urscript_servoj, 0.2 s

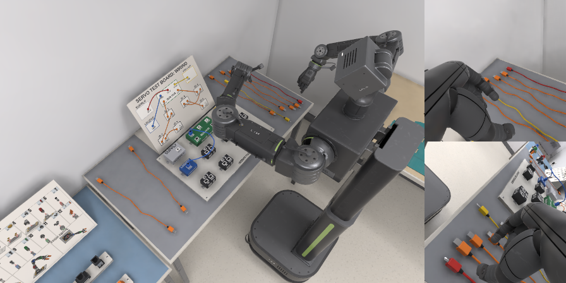R joints 62 86 -95 96 130 -56 -108, 359 -400 887, 8 1 -100, -3 100 1, 19, tips 13 17 104, 13 62 105, 5 37 62, -8 34 56, -18 33 50. L joints 84 8 -94 77 72 -42 57, 554 -161 1027, -20 -38 -91, -88 47 0, 22, tips 13 -16 104, 13 -63 105, 5 -37 62, -8 -34 56, -18 -33 50. Torso joints 789. Base. Camera -21 725 2067, 37 -40 -84, -75 -66 -2
servoj([1.0838, 1.5038, -1.6585, 1.6678, 2.2609, -0.9708, -1.8879]) # right
rq_move(193) # right
set_thumb([0.013, 0.017, 0.104]) # right
set_index([0.013, 0.062, 0.105]) # right
set_middle([0.005, 0.037, 0.062]) # right
set_ring([-0.008, 0.034, 0.056]) # right
set_little([-0.018, 0.033, 0.050]) # right
servoj([1.4664, 0.1385, -1.6378, 1.3435, 1.2601, -0.7258, 0.9864]) # left
rq_move(186) # left
set_thumb([0.013, -0.016, 0.104]) # left
set_index([0.013, -0.063, 0.105]) # left
set_middle([0.005, -0.037, 0.062]) # left
set_ring([-0.008, -0.034, 0.056]) # left
set_little([-0.018, -0.033, 0.050]) # left
set_torso([0.789])
set_base([0.000, 0.000, 0.0000])

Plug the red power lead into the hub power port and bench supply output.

servoj([1.0170, 1.4435, -1.6843, 1.5990, 2.2989, -0.8983, -1.9706]) # right
rq_move(195) # right
set_thumb([0.013, 0.018, 0.104]) # right
set_index([0.013, 0.061, 0.105]) # right
set_ring([-0.008, 0.034, 0.055]) # right
set_little([-0.017, 0.033, 0.050]) # right
servoj([1.4668, 0.1396, -1.6377, 1.3455, 1.2597, -0.7258, 0.9875]) # left
set_thumb([0.013, -0.015, 0.105]) # left
set_ring([-0.008, -0.034, 0.055]) # left
set_little([-0.017, -0.033, 0.050]) # left
